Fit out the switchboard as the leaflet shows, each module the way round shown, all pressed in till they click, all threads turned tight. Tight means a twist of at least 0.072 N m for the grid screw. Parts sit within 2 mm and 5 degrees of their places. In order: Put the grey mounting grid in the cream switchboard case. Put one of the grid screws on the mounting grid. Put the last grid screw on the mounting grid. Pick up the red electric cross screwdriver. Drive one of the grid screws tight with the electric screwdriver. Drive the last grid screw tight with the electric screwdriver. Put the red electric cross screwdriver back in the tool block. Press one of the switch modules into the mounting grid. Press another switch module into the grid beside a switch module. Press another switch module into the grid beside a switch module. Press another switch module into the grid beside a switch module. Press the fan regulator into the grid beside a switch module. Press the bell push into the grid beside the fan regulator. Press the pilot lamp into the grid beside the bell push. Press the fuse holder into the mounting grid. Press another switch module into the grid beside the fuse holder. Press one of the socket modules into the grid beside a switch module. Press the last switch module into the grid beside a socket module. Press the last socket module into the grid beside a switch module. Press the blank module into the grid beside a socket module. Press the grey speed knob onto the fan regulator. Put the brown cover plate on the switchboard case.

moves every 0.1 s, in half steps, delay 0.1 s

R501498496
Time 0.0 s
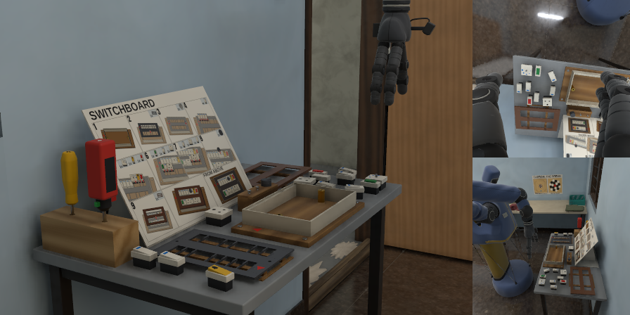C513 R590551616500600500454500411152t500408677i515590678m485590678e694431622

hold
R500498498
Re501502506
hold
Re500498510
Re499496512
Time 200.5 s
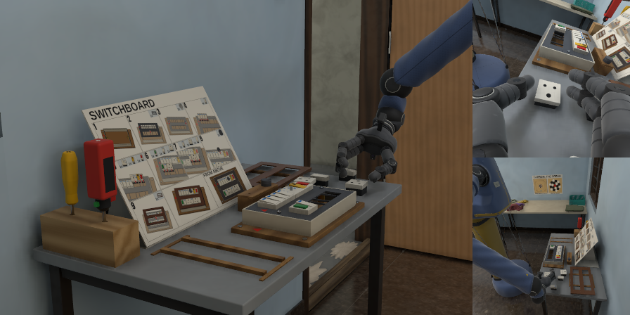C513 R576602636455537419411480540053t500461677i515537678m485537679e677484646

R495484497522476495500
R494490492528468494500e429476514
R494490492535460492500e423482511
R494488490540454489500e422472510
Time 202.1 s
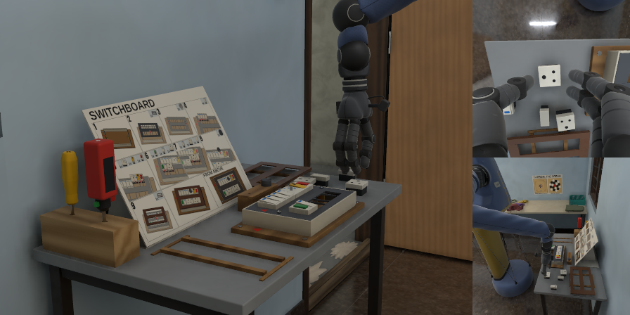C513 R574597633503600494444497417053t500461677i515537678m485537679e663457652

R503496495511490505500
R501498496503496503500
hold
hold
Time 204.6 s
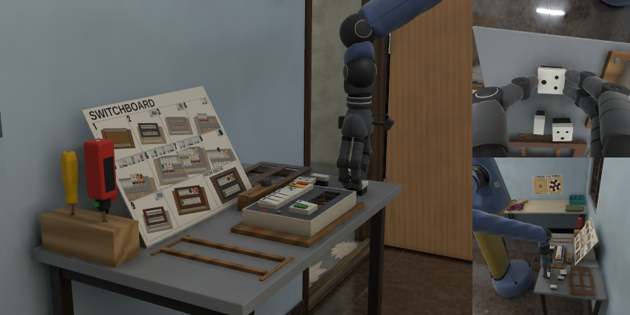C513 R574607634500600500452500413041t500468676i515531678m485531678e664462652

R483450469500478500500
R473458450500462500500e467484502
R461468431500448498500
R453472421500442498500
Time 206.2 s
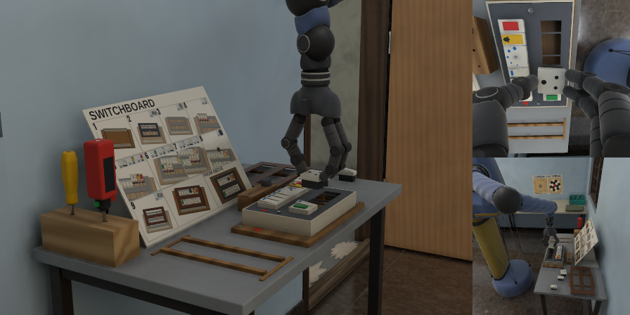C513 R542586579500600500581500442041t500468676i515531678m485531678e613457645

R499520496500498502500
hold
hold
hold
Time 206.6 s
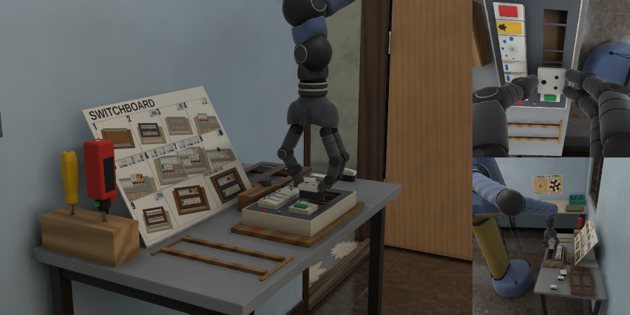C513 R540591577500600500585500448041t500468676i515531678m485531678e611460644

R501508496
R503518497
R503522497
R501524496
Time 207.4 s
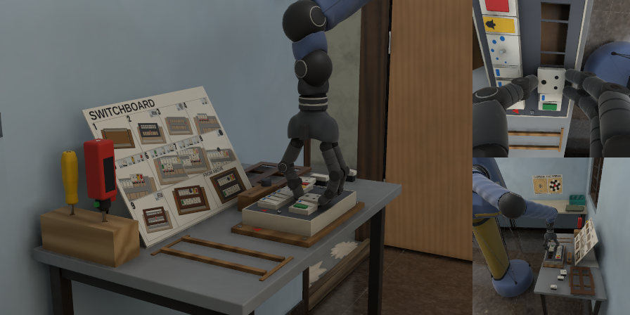C513 R540599576500600500585500448041t500468676i515531678m485531678e610464643

hold
Rt500506499i500495499m500495499
Rt500502500i500498500m500498500
Rt500499500i500501500m500501500
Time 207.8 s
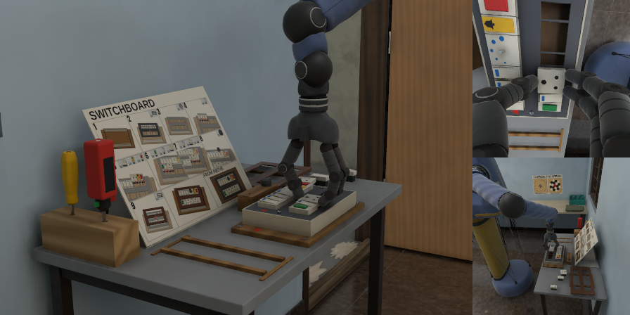C513 R540599576500600500585500448041t500468676i515531678m485531678e610464643

Rt500498500i500502500m500502500
Rt500497500i500504500m500504500
Rt500496500i500504500m500504500
Rm500504500
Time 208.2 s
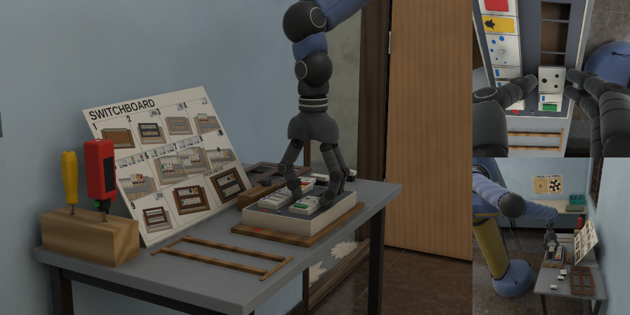C513 R540599576500600500585500448046t500465677i515534678m485534678e610464643

Rt500497500
Ri500501500
Ri500501500
R503494497
R505482495
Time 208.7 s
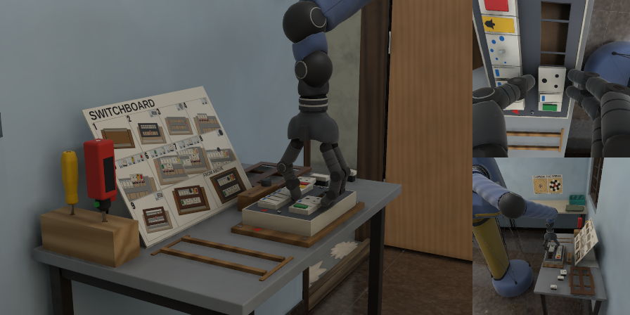C513 R540599576500600500585500448052t500462677i515536678m485537678e610464643

R510472492499500498500
R525476481496500491500
R539490474495498488500
R532504477494498490500
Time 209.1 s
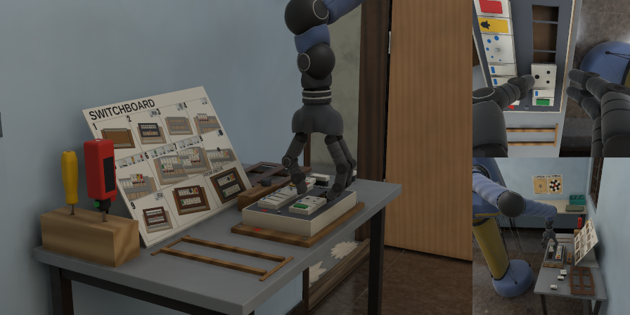C513 R544595574504600498585496448053t500462677i515537678m485537678e610462643

R520512486
R508516494
R503518497500500498500
R505518497
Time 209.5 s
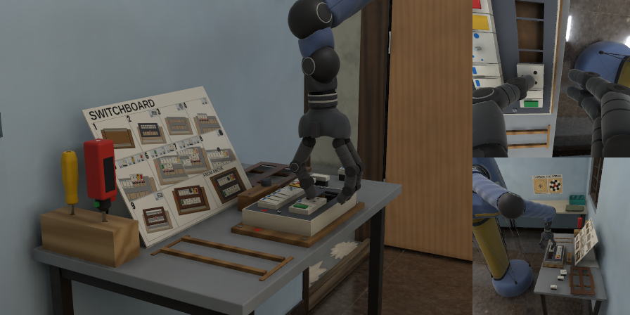C513 R548596572506600496585493449052t500462676i515537678m485537678e611464643

hold
hold
R505492497t500498502
R506470499e503478505
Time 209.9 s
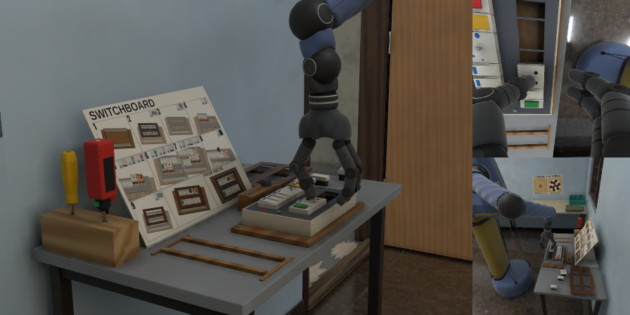C513 R547597572505600497586494449052t500463675i515537678m485537678e611464643

R505454512
R508454527t500501500
R517476549500502500500t500501499
R521494575
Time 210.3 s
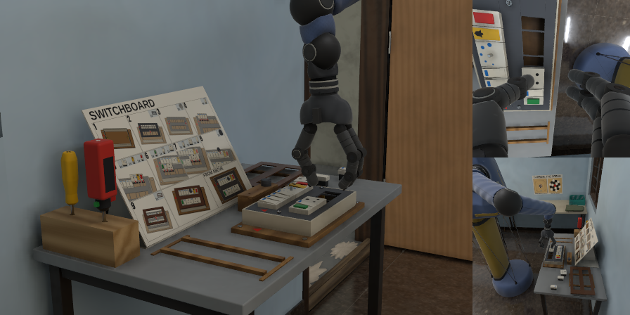C513 R549590575507600496585492449054t500461677i515537678m485537678e614459645

R526504590501500502500
R527506595e577488520
R529506595501500502500e572484517
R529506595
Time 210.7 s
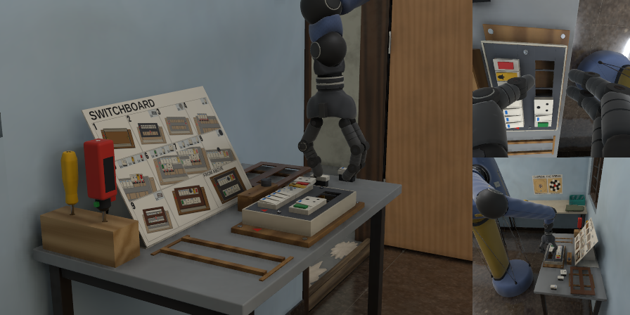C513 R554590593506600496585493448053t500462676i515537678m485537678e629456649

R526506597503500503500
R528506597
R529506595503502503500
R526504597e556492505
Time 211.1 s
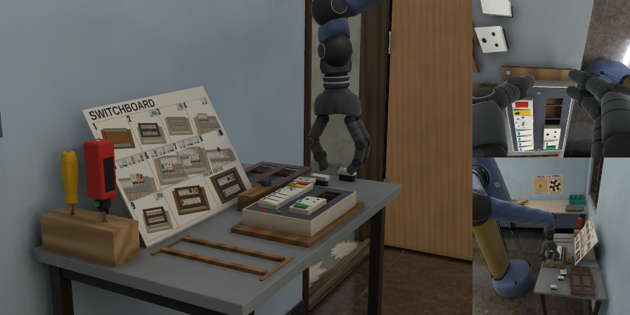C513 R560593618504600497585495448053t500462676i515537678m485537678e644454652

R528504597503500503500e549490503
R528506597503500503500e543494502
R529508595e541496501
R527506595503500503500
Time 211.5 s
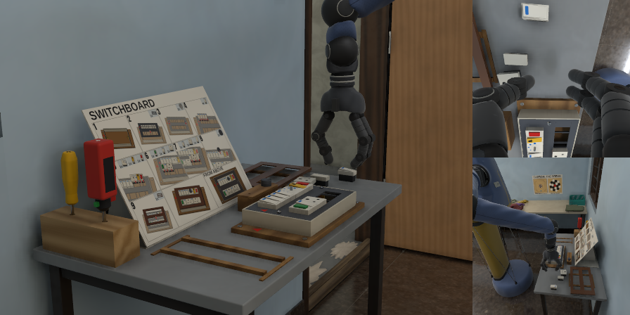C513 R566595639503600498585497447053t500462676i515537678m485537678e655453653

R526504590503500503500
R526504582503502503500
R519502566
R514500544501500502500
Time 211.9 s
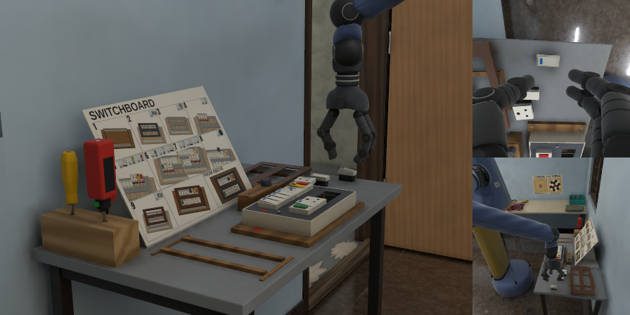C513 R571596657501600499585499447053t500462676i515537678m485537678e662452653

R508498520
hold
hold
hold
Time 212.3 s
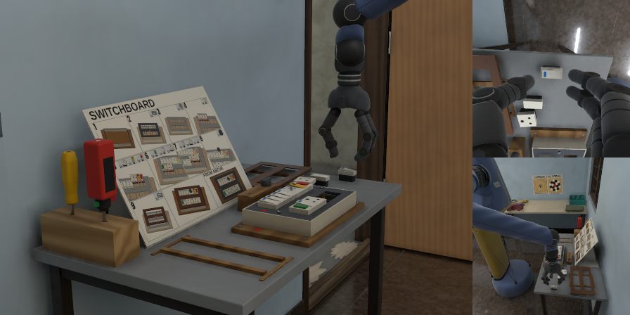C513 R573597663500600499585500447053t500462676i515537678m485537678e664453653

R501520496
R503544497e478518499
R503546497e478518499
R500532498
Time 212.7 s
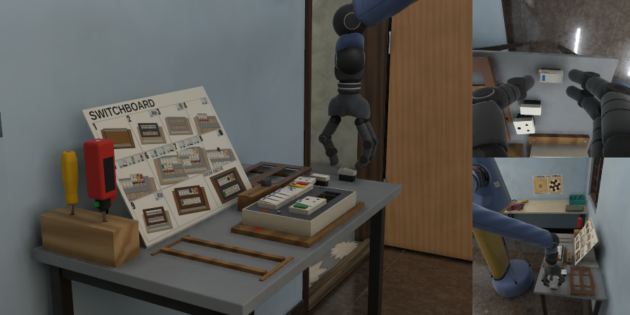C513 R573603663500600499585499447053t500462676i515537678m485537678e662454653

R500516498
hold
hold
Rt500504500i500496500m500495500
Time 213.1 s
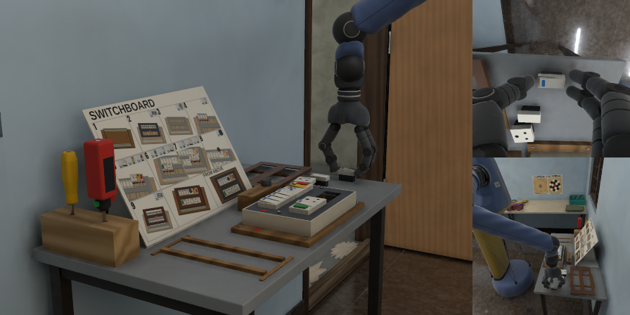C513 R573607663500600500585500447053t500462676i515537678m485537678e660456653

Rt500505500i500495500
Rm500495500
Rt500505500i500495500m500495500
R501496496t500505500i500495500m500495500
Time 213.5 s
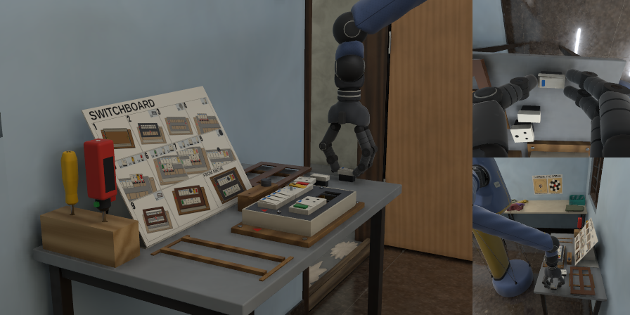C513 R573607663500600500585500447044t500466676i515532678m485532678e660456653

Rt500501500m500495500
Rt500502499i500499499m500498499
Rt500505499i500498499m500497499
Rt500509498i500496499m500495499
Rt500509498m500495499
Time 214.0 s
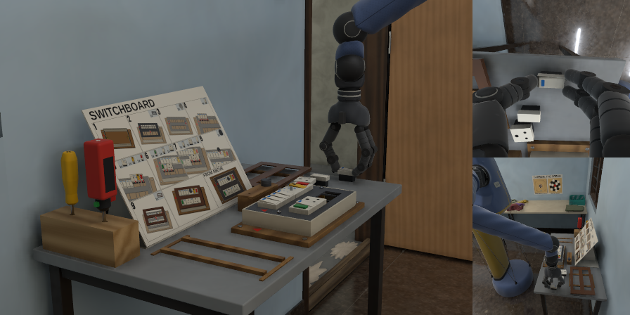C513 R573607663500600500585500447041t500467677i515530678m485530678e660456653

R500492498i500494499m500493498
R499472494t500508498i500493499
R497454485
R488450462
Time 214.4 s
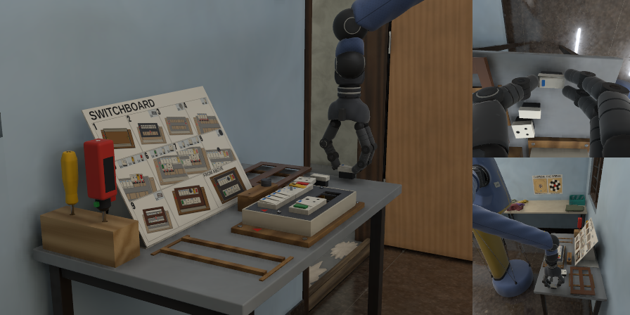C513 R573603663500600500585500447039t500468677i515530678m485530678e661455653

R479460440
R470474417e475498500
R463484403e459498500
R463488397
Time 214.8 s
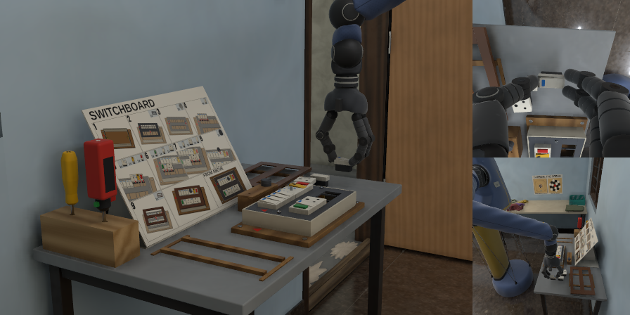C513 R567596648500600500585500447039t500468677i515530678m485530678e661453653

R463488395
R463488395
R465488395
R466490393e434510493
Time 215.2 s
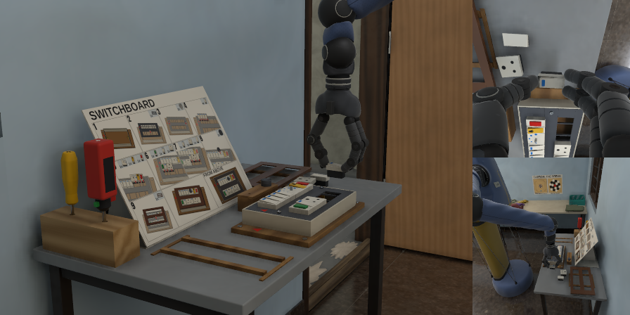C513 R559595626500600500585500447039t500468677i515530678m485530678e651454653

R463488395e430506492
R461488394e429510489
R463488395e429512487
R465488397e428512485
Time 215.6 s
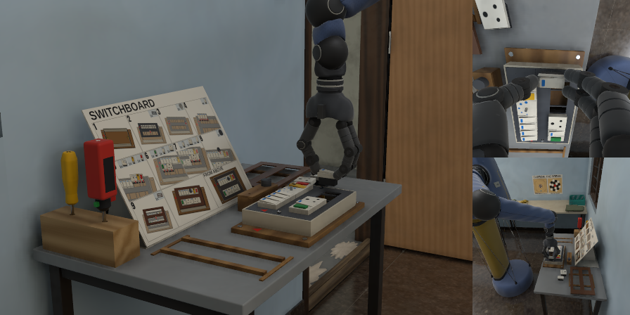C513 R552593603500600500585500447039t500468677i515530678m485530678e636456651

R467490404e427514480
R475492424
R483492449
R494496474
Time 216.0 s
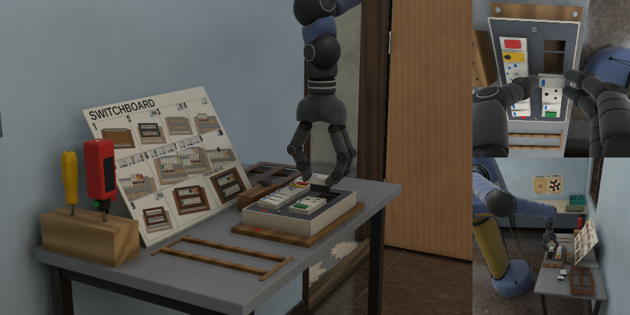C513 R545591585500600500585500447039t500468677i515530678m485530678e621458647

R498496491
hold
R500496498
R500498498
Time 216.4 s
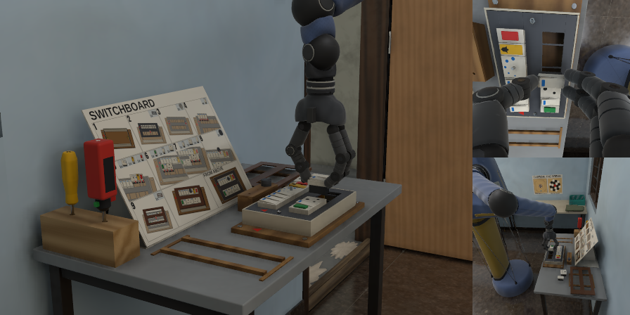C513 R545591584500600500585500447039t500468677i515530678m485530678e619459646

R501508496
R501518496500498500500
R500522498
R500524498
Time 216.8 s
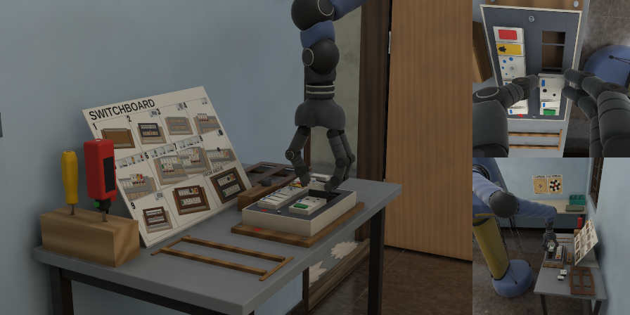C513 R544594583500600500585500448039t500468677i515530678m485530678e618460646

R503524497
R501518496
R500510498
hold
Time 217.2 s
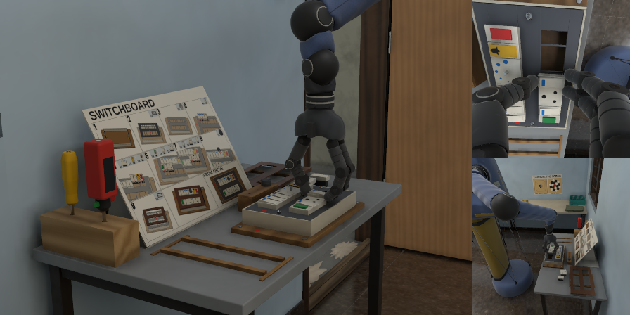C513 R545599583500600500585500448039t500468677i515530678m485530678e618463645

hold
hold
Rt500506498i500495498m500495499
Rt500502500i500498500m500498500
Rt500499500i500501500m500501500
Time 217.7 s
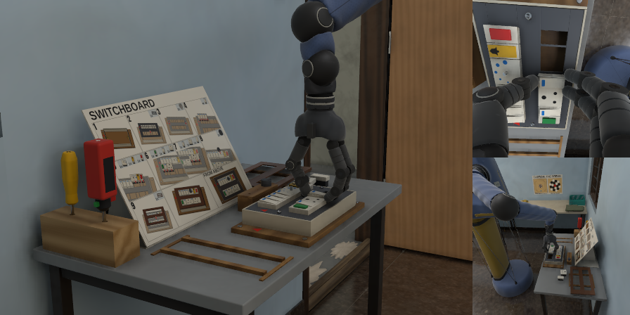C513 R545599583500600499585500448039t500468677i515530678m485530678e618463645

Rt500498500i500502500m500502500
Rt500497500i500504500m500504500
Rt500496500i500505500m500505500
Rt500496500i500505500m500505500
